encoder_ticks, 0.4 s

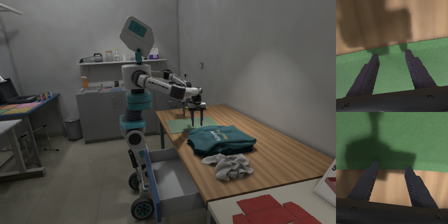R joints 71 54 -86 102 -103 82 -31, 447 -271 848, 0 0 -100, 99 -17 0, 54. L joints 84 7 -103 79 87 -76 -21, 464 -9 849, 0 1 -100, 100 -6 0, 53. Torso joints 395. Base. Camera -79 -1556 1381, 22 93 -29, 97 -24 -5
2858,2662,1069,3211,871,2975,1692,54,3006,2131,877,2946,3033,1186,1811,53,395,0,0,2048

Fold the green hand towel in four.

2843,2656,1059,3198,858,2953,1626,54,2987,2127,870,2934,3020,1200,1807,53,395,0,0,2048
